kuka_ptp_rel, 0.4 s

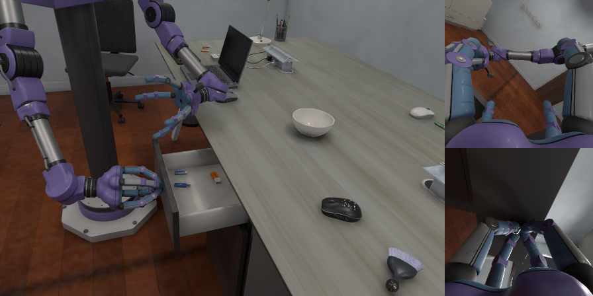R joints 17 21 26 151 -77 -79, 628 -358 83, 78 61 -13, 42 -35 84, 0, tips 0 -13 175, 14 7 174, 3 7 176, -8 2 176. L joints 41 -16 19 111 -121 103, 500 -186 255, -45 -89 -5, -2 -4 100, 195, tips 0 110 179, 110 0 179, 0 -110 179, -110 0 179. Camera 1118 -981 756, -34 76 -55, 90 43 5

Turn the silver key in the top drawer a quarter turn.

R: PTP_REL {A1 -0.53, A2 -0.03, A3 0.96, A4 -0.19, A5 0.71, A6 20.89}
R: SET_thumb({thumb_x 0.0, thumb_y -1.0, thumb_z 0.4})
L: PTP_REL {A1 -0.15, A2 -0.01, A3 0.28, A4 0.02, A5 -0.09, A6 0.17}
